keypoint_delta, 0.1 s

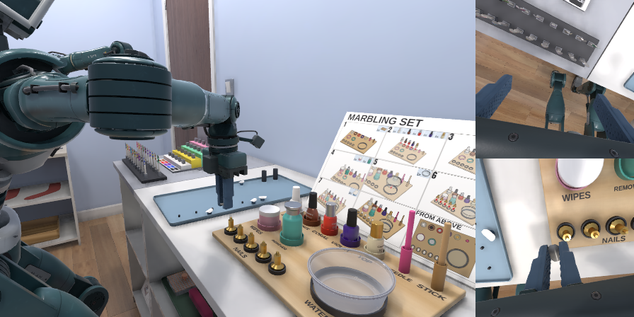R -33 251 622, 1 100 1, 59 1 -80, 13. L -410 72 1093, 0 100 0, 67 0 -74, 110. Base. Camera 335, 0 23 97, 100 1 0

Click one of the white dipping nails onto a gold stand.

R513504488510500488491500507 L500500500 B500500500
